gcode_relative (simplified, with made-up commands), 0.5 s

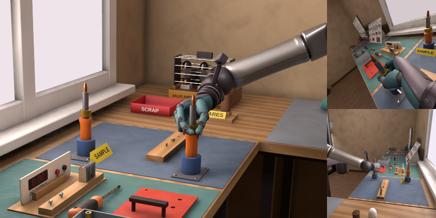R 488 213 109, -75 49 -45, 55 84 0, 0, tips 18 46 122, 17 64 124, 6 50 66, -10 41 57, -21 41 52. Camera -308 1147 471, 68 -69 -25, -71 -70 2

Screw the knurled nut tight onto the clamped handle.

G91 G1 X-12.6 Y1.3 Z-5.1 A-0.3 B0.0 C-1.8 S0.0
M100 (little) -0.5 1.2 -1.0
